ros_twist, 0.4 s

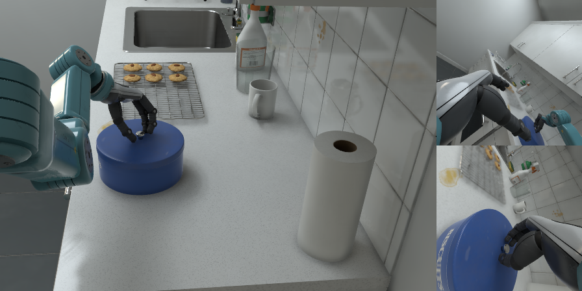R 577 -380 1015, -22 -32 -92, 71 -70 7, 29, tips 14 26 123, 21 71 125, 4 70 125. L 538 113 1136, -2 -100 3, -100 2 3, 96, tips 15 12 123, 21 -106 124, 4 -106 125. Camera -445 -396 1612, 84 -14 -52, -13 -99 5

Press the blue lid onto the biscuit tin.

right_twist: {linear: {x: -0.003, y: 0.001, z: 0.035}, angular: {x: 0.00, y: 0.00, z: 0.00}}
right_gripper: {position: 0.042}
right_thumb: {thumb_x: 0.002, thumb_y: -0.010, thumb_z: 0.001}
right_index: {index_x: 0.000, index_y: -0.008, index_z: 0.000}
right_middle: {middle_x: 0.000, middle_y: -0.003, middle_z: 0.000}
left_twist: {linear: {x: 0.000, y: 0.000, z: 0.000}, angular: {x: 0.00, y: 0.00, z: 0.00}}
left_gripper: {position: 0.096}
left_thumb: {thumb_x: 0.000, thumb_y: 0.000, thumb_z: 0.000}
left_index: {index_x: 0.000, index_y: 0.000, index_z: 0.000}
left_middle: {middle_x: 0.000, middle_y: 0.000, middle_z: 0.000}
